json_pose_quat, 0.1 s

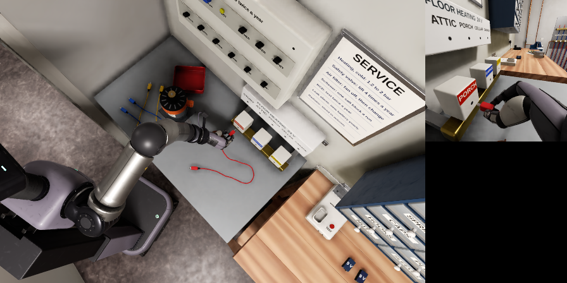R 550 -333 87, 73 -22 -65, -29 -96 0, 3, tips 14 28 104, 13 50 106, 6 38 54, -8 36 48. Base. Camera 232 -443 1154, 23 14 -96, 53 -85 1
{"arm": {"position": [0.550, -0.333, 0.087], "rotation": [0.060, 0.898, -0.132, 0.416], "gripper": 0.003, "thumb": [0.014, 0.028, 0.104], "index": [0.013, 0.050, 0.106], "middle": [0.006, 0.038, 0.054], "ring": [-0.008, 0.036, 0.048]}, "base": [0.000, 0.000, 0.000]}

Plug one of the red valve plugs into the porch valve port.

{"arm": {"position": [0.553, -0.334, 0.087], "rotation": [0.061, 0.898, -0.132, 0.416], "gripper": 0.000, "thumb": [0.014, 0.036, 0.102], "index": [0.015, 0.041, 0.103], "middle": [0.006, 0.037, 0.054]}}
